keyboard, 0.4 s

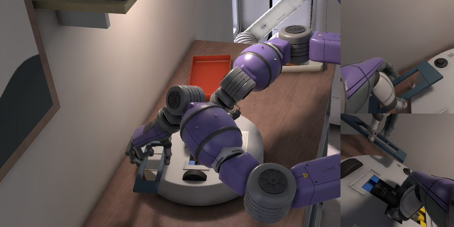R -22 1000 1200, -1 100 -1, -99 -1 16, 18, tips 15 23 124, 15 69 125, 6 44 71, -10 40 63. L -145 926 1073, 0 100 0, 99 0 -16, 54, tips 15 -12 125, 23 -81 125, 6 -81 125, -11 -43 56. Base. Camera 1064, -6 59 80, 99 11 0

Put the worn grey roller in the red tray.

R> r28 x15 thumb 1 1 0 index 1 -1 0 middle 0 0 -4 ring 0 1 -3 L> x15
